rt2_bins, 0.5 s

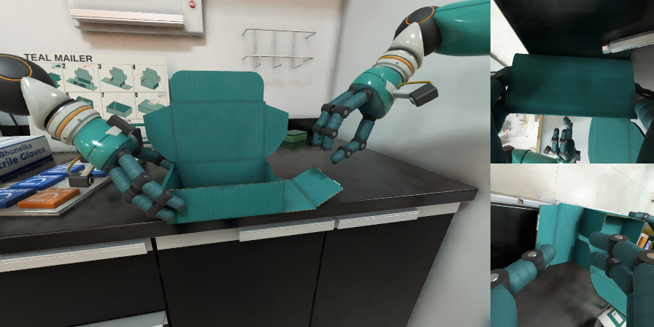R 516 -172 91, -19 61 -77, -33 70 64, 33, tips 0 -25 145, 12 25 147, -12 25 147. L 501 93 32, 8 -74 -67, 99 11 -1, 107, tips 0 62 146, 12 -62 147, -12 -62 147. Base. Head -3 20. Camera 201 -5 182, 94 -5 -34, -6 -100 0

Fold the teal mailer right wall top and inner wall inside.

0 134 110 95 161 153 82 195 128 126 128 128 129 128 128 129 129 128 128 128 128 128 128 69 128 128 128 128 128 128 128 128 128 128 128 128 128 128
